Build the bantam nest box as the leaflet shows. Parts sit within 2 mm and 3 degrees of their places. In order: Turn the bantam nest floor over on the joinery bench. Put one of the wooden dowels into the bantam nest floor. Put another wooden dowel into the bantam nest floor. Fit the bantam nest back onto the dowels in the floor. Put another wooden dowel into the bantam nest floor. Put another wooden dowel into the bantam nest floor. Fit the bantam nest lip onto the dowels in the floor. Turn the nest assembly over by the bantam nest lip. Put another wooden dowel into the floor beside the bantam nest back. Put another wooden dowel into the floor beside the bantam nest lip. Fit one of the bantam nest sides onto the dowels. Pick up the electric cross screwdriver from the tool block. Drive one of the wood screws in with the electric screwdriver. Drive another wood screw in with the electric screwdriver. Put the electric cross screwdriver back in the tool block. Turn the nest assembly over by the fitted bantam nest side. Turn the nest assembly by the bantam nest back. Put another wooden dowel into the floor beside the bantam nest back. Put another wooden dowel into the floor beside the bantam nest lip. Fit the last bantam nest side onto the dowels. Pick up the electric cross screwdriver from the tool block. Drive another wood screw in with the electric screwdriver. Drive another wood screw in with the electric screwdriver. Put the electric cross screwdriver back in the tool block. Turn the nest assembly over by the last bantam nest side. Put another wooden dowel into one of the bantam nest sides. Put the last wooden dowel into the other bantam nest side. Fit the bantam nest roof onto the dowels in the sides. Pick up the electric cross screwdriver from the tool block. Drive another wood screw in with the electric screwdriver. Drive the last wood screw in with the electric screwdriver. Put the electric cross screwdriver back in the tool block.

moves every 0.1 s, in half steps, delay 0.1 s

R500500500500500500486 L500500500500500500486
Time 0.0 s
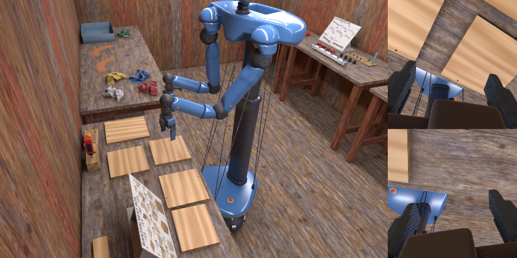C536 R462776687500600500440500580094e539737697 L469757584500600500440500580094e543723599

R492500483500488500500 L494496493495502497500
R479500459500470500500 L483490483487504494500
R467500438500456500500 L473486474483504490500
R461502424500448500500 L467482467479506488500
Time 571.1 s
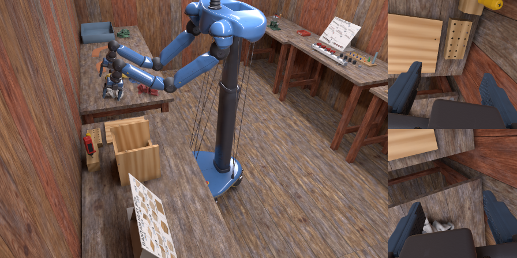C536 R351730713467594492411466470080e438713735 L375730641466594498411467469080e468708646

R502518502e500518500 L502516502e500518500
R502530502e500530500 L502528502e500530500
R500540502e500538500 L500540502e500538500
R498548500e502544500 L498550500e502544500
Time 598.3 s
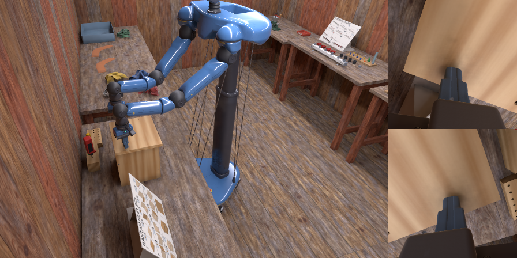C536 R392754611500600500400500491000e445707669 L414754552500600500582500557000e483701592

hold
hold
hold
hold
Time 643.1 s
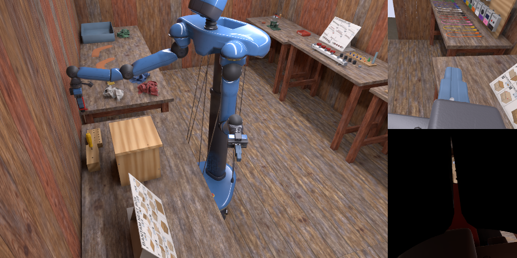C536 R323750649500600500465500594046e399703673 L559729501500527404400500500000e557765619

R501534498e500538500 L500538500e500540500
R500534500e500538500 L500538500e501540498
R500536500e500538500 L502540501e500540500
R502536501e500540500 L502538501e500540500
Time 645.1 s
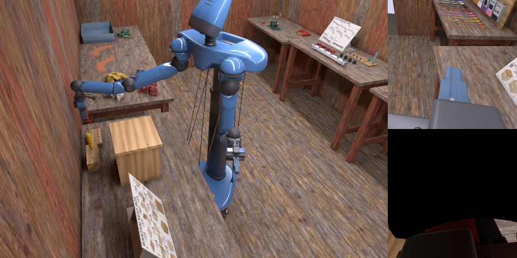C536 R323774651500600500466500594046e399724674 L559748501500527404400500500000e557785617

R502510501
R502516501
R502520501
R503518499
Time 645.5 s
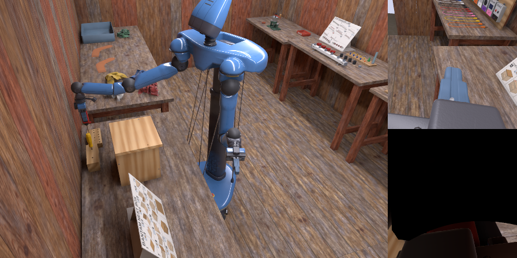C536 R322776651500600500466500594046e399724674 L559748501500527404400500500000e557785617

R500518500
hold
hold
hold
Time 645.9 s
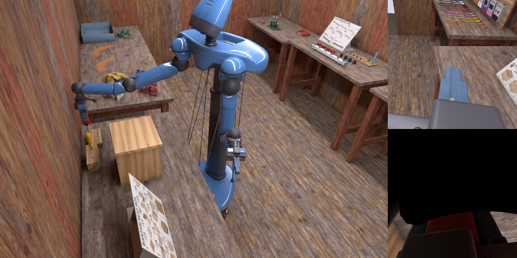C536 R323777651500600500466500594046e399724674 L559749501500527404400500500000e557785618

hold
hold
R500512500
R500498500
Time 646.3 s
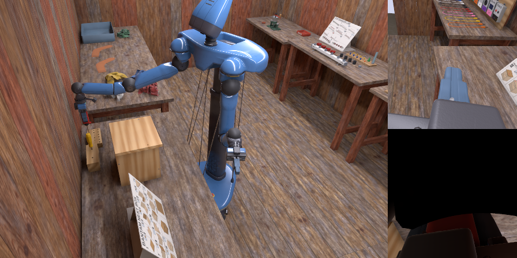C536 R323777651500600500466500594046e399724674 L559749501500527404400500500000e557785617

R500482500
R500464500
R502452501
R502452501
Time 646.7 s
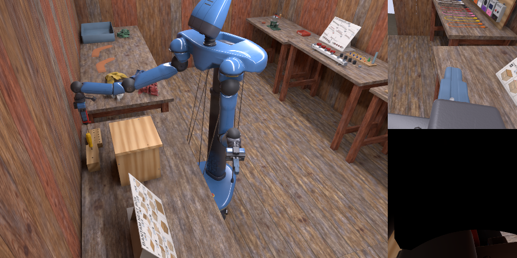C536 R322773651500600500466500594046e399723674 L559748501500527404400500500000e557785617

R502454501
R502458501
R500464500
R500478500
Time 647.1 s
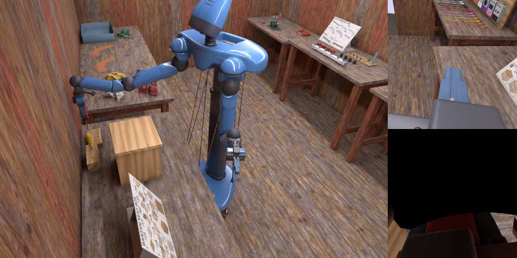C536 R323764651500600500466500594046e398721674 L559748501500527404400500500000e557785617

hold
hold
hold
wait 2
R500498500
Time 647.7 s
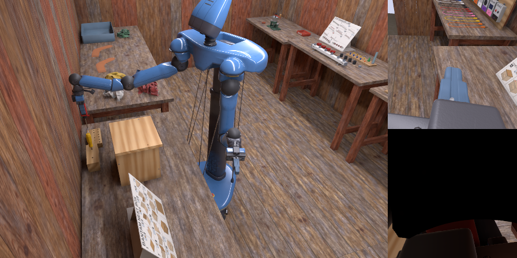C536 R323762651500600500466500594046e398720674 L559748501500527404400500500000e557785617

hold
hold
hold
B496504500
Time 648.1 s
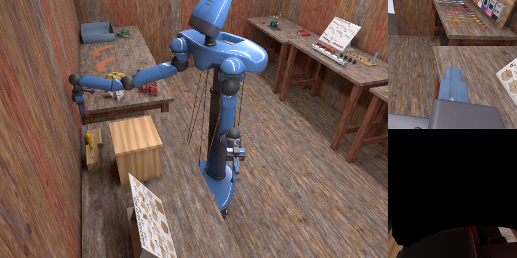C536 R322762651500600500466500594046e398719674 L559749501500527404400500500000e557785617

B489511500
B481518499
B474525499
B468530499
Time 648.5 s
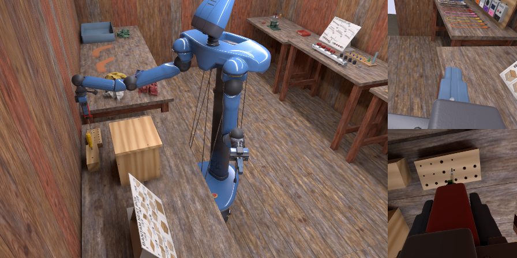C536 R332763652500600500466500594046e408719674 L568748501500527404400500500000e567785617

B464534499
B463536498
B463537498
B463536499
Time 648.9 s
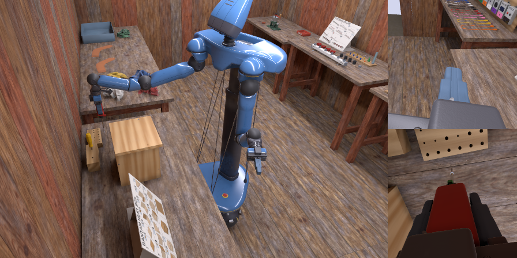C536 R356762653500600500467500594046e431720675 L591748501500527404400500500000e590785617

B466532499
B470528499
B475524499
B482518499
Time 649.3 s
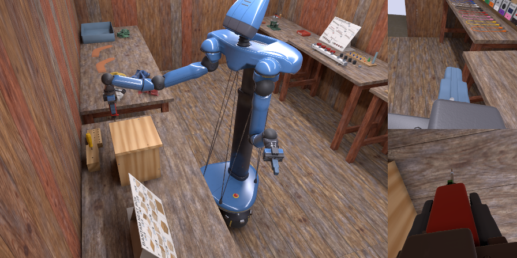C536 R375761654500600500467500594046e450720675 L610749501499527404400500501000e609785618

B490510499
hold
hold
hold
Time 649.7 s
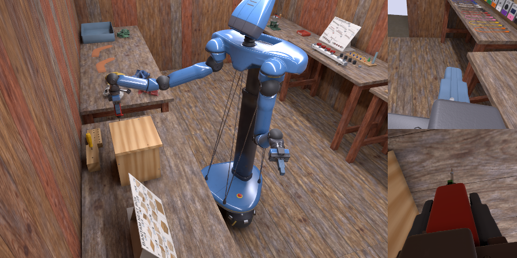C536 R378762654500600500467500594046e454720675 L613749500499527404400500501000e612785617

R500498500
hold
hold
hold
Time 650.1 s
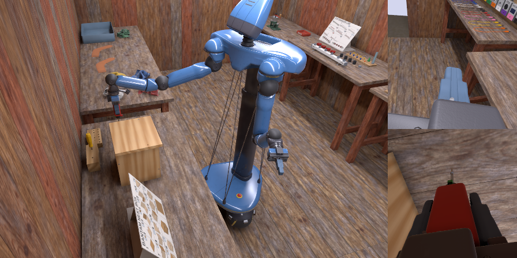C536 R378762654500600500467500594046e453719675 L613749501499527404400500501000e612785617

hold
hold
hold
R502494501 L502498501
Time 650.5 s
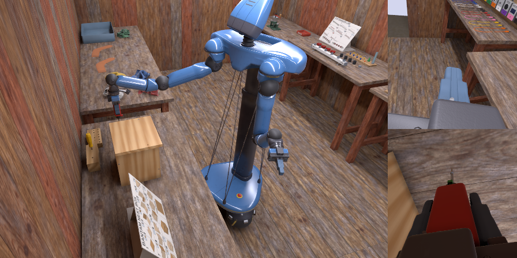C536 R378762654500600500467500594046e454720675 L613749501499527404400500501000e612785617

R503486499e500490500 L503490499e500490500
R503474499e500478500 L503478499e500478500
R502462501e500464500 L502466501e500466500
R502452501e500458500 L502454501e500460496
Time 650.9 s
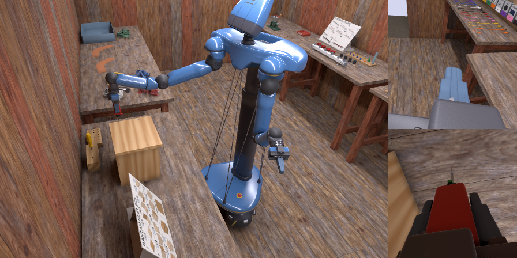C536 R378759654500600500467500594046e454717675 L613745500499527404400500501000e612783617

R502446501e498452499 L502448501e500458493
R502448501e498454499 L502452501e500458496
R502454501e500456500 L502458501e500460500
R500458500e500458500 L500460500e500460500
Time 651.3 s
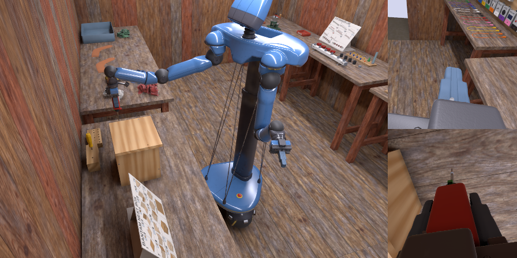C536 R378747654500600500467500594046e453705675 L613733501499527404400500501000e612771616

R500458500e500460500 L500462500e500460500
R502458501e500460500 L501462498e500460500
R502456501e500460500 L503460499e500460500
R503458499e500460500 L502460501e499460502
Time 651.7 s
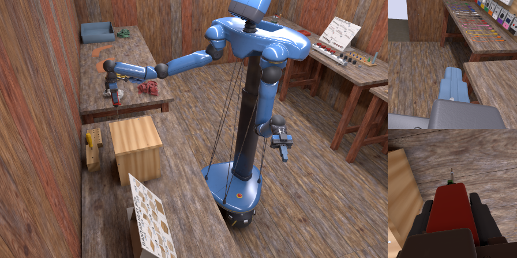C536 R378738654500600500467500594046e453696675 L613724500499527404400500501000e612763616

R503456499e500460500 L502460501e499460502
R502456501e500458500 L502460501e500460500
R500460500e500460500 L502462501e501460503
R500470500e502464501 L502470501e501460510
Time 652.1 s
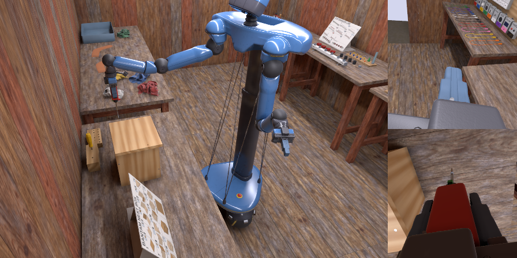C536 R378729654500600500467500594046e453687675 L613715501499527404400500501000e612754616

R502482501e502478501 L502484501e501474510
R502492501
hold
hold
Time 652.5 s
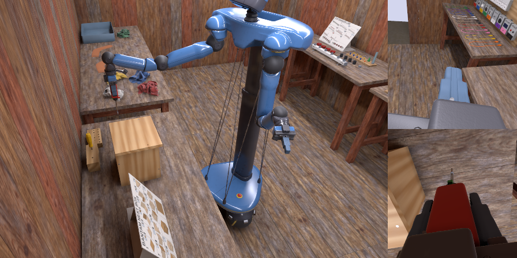C536 R378727654500600500467500594046e454685675 L613714501499527404400500501000e612750618

L501498498
hold
R506488490
R511474471503500499500
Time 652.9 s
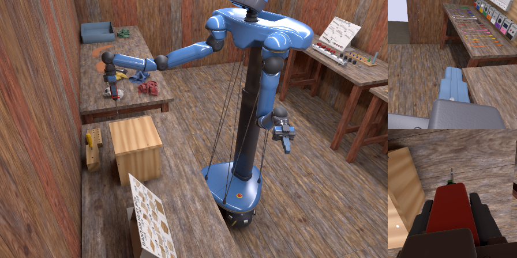C536 R378727653500600500467500594046e454685675 L613714501499527404400500501000e612750617

R517460454506500499500
R523452441507500500500
R527444427508500503500
R534438415508500503500
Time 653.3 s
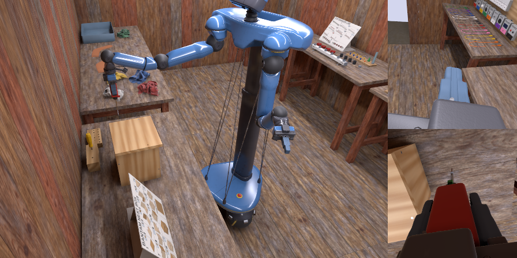C536 R383717640500600505467495594046e455678666 L613714501499527404400500501000e612750617

R542442406506500501500
R548450400505500503500
R555462397
R561476394
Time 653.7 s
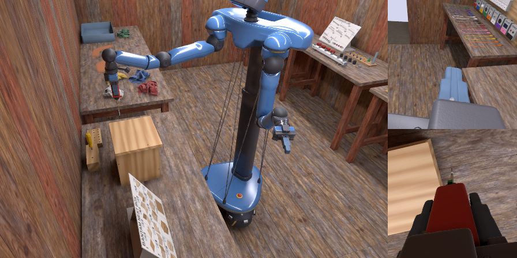C536 R391708621498600509467490594046e459671656 L613714501499527404400500501000e612750617

R568488394498500499500
R573494397497500498500
R579498400495500497500
R583498405
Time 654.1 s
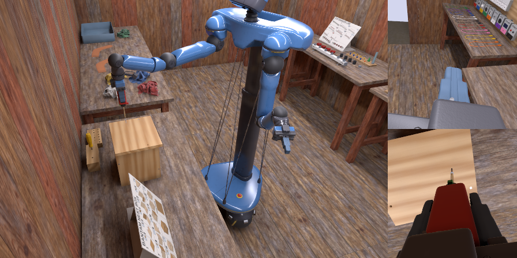C536 R407706598499600508467492594046e466667644 L613714500499527404400500501000e612750617

R585498409497498498500
R585496409495498497500
R581496416494500499500
R574496426494500501500
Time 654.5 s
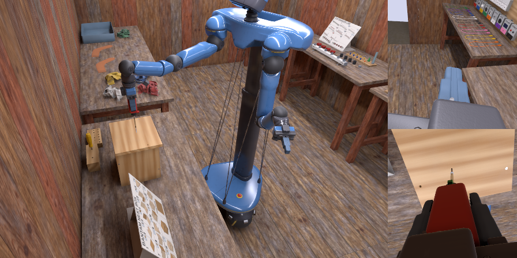C536 R428706575500600505467496594046e478666631 L613714500499527404400500501000e612750617

R564498439494498501500
R551498452494498501500
R539500463496500500500
R531500472496500500500
